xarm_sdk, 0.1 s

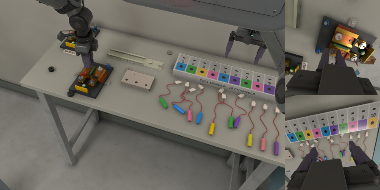R 367 -154 185, 0 0 -100, 0 -100 0, 94. L 253 420 60, -1 0 -100, -99 -17 1, 22. Base. Camera -435 -39 819, 61 20 -77, 33 -94 2
right.set_servo_cartesian([366.9, -153.8, 184.9, -180.0, 0.0, 0.0])
right.set_gripper_position(850)
left.set_servo_cartesian([253.1, 419.9, 59.5, 179.5, 0.0, -80.4])
left.set_gripper_position(200)
base.move(0.0, 0.0, 0.0)

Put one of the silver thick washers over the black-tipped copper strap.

right.set_servo_cartesian([366.7, -153.8, 185.1, -180.0, 0.0, 0.0])
left.set_servo_cartesian([255.1, 416.7, 68.5, 179.5, 0.0, -76.4])
left.set_gripper_position(345)
base.move(0.0, 0.2, 0.0)
